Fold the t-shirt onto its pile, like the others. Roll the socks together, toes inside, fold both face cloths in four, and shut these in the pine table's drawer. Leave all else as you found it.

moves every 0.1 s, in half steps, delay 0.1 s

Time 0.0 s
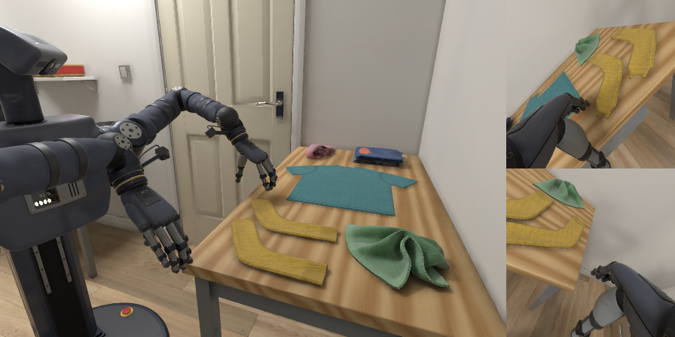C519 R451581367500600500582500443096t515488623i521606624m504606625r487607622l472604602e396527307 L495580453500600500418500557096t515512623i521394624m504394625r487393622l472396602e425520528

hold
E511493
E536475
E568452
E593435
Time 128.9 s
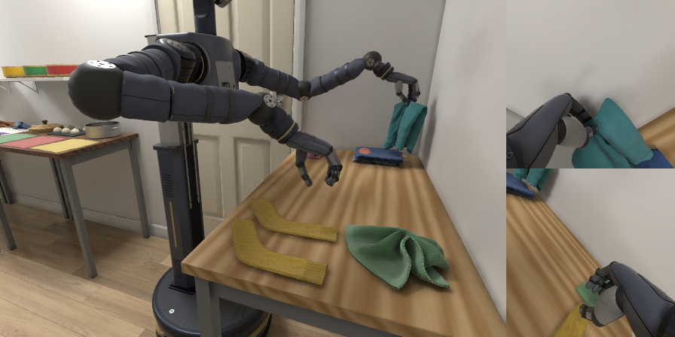C519 R535560406517598499598483496030t515524624i521569625m504569625r487570622l472571609e434504366 L649529527524596490411526536000t518454622i516440626m504447625r487451621l473449609e555519584

hold
hold
hold
hold
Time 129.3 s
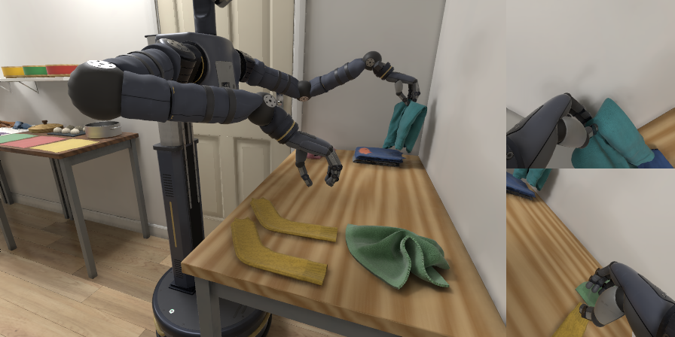C519 R535560406517598499598483496030t515524624i521569625m504569625r487570622l472571609e434504366 L649529527524596490411526536000t518454622i516440626m504447625r487451621l473449609e555519584

hold
hold
hold
hold
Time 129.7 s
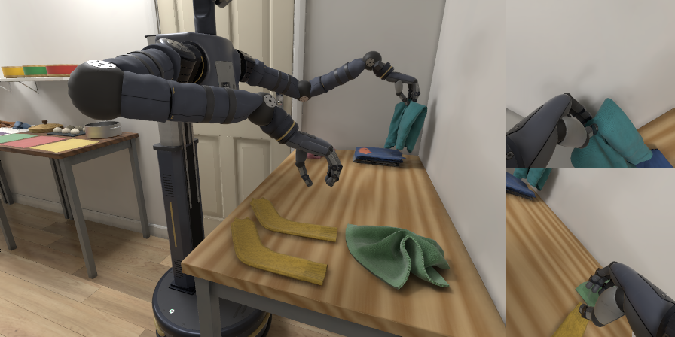C519 R535560406517598499598483496030t515524624i521569625m504569625r487570622l472571609e434504366 L649529527524596490411526536000t518454622i516440626m504447625r487451621l473449609e555519584

hold
hold
hold
hold
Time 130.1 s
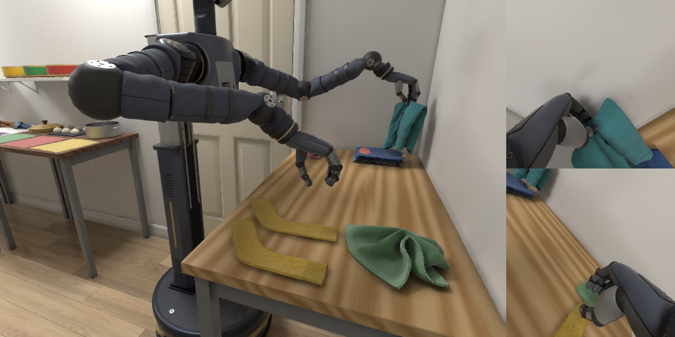C519 R535560406517598499598483496030t515524624i521569625m504569625r487570622l472571609e434504366 L649529527524596490411526536000t518454622i516440626m504447625r487451621l473449609e555519584

hold
hold
hold
hold
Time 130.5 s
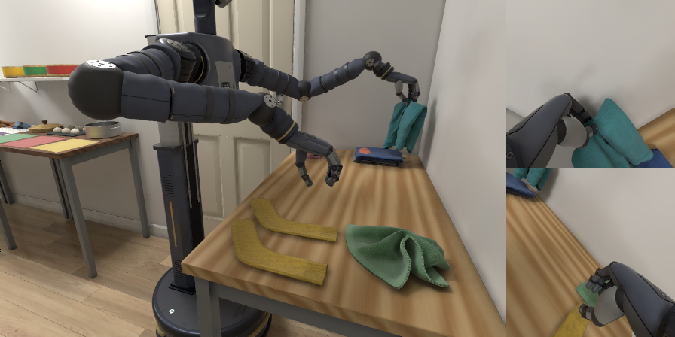C519 R535560406517598499598483496030t515524624i521569625m504569625r487570622l472571609e434504366 L649529527524596490411526536000t518454622i516440626m504447625r487451621l473449609e555519584

hold
hold
hold
hold
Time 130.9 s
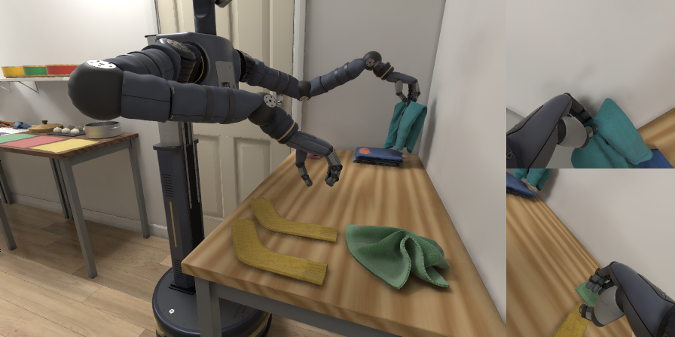C519 R535560406517598499598483496030t515524624i521569625m504569625r487570622l472571609e434504366 L649529527524596490411526536000t518454622i516440626m504447625r487451621l473449609e555519584

hold
hold
Le502512487
Le501528471
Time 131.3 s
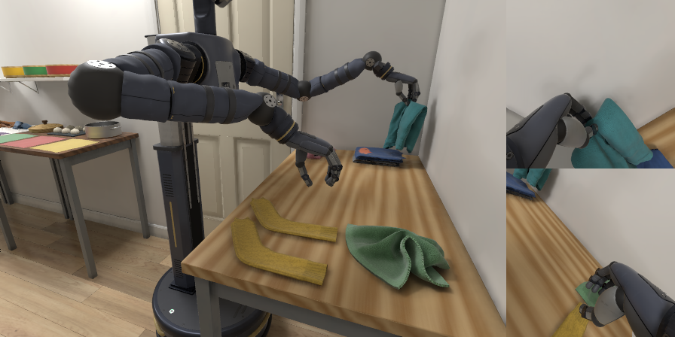C519 R535560406517598499598483496030t515524624i521569625m504569625r487570622l472571609e434504366 L649529528525596491411526536000t518454622i516440626m504447625r487451621l473449609e555519584

L500500498e499538460
Le499538456
L500500500e500534451
Le499532447
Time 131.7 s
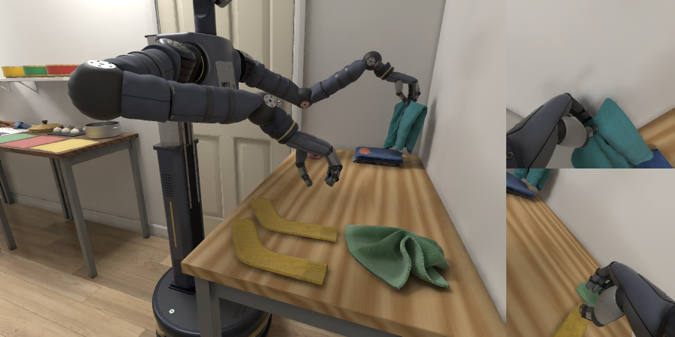C519 R535560406517598499598483496030t515524624i521569625m504569625r487570622l472571609e434504366 L649529527524596490411526536000t518454622i516440626m504447625r487451621l473449609e555526576

Le499528445
Le498524443
Le499518447
hold
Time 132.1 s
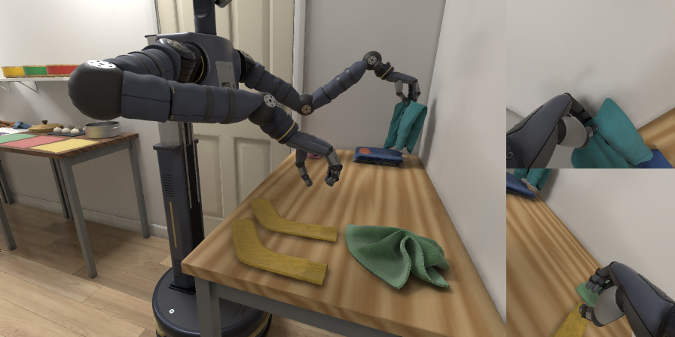C519 R535560406517598499598483496030t515524624i521569625m504569625r487570622l472571609e434504366 L649529527524596490411526536000t518454622i516440626m504447625r487451621l473449609e554532564

hold
hold
hold
hold
